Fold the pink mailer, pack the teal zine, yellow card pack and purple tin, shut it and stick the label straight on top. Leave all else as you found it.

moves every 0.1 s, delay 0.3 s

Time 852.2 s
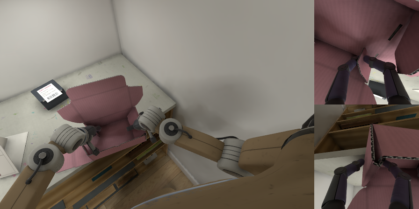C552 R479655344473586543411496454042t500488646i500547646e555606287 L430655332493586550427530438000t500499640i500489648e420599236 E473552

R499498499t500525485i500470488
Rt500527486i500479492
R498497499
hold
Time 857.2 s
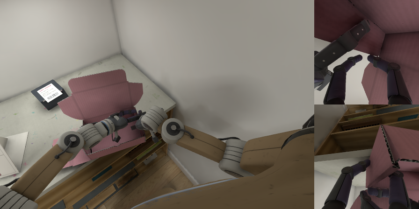C552 R482656345474586543411496454004t500503644i500524645e556606287 L476641353557540572418533547011t500510642i500482647e426588253 E473552

Lt500520507
Rt500511493i500483494 L499513492t500528506i500495500
R500500499t500519487i500471487 L493497489495499501500t500540503i500486500
R501499499500500500500t500522485i500466484 L485479485495497501500t500542502i500487500
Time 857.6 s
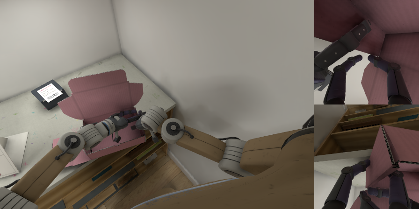C552 R482656345474586543411496454004t500503644i500524645e556606287 L476641353556540572418533546013t500511643i500482647e426588253 E473552

Rt500520486i500464482 L474474479495493502500t500537500
Rt500519487 L471476470495488503500t500495499
L467488464494485504500t500481500
Rt500515491i500471487 L467496464493483504500t500481500
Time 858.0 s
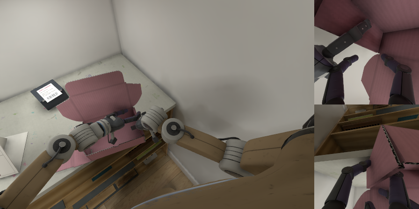C552 R482656344474587543411496454003t500505643i500524645e556606286 L472636348553544572416534542063t500550647i500470647e420591246 E473552

R500499500500498500500t500509495i500479492 L469499468493483504500t500490500
R499499501500495500500t500506497i500485495 L473500472494485503500
R498499502500494500500t500506497 L474501473494486504500
R497499502500494500500 L474500473494485505500
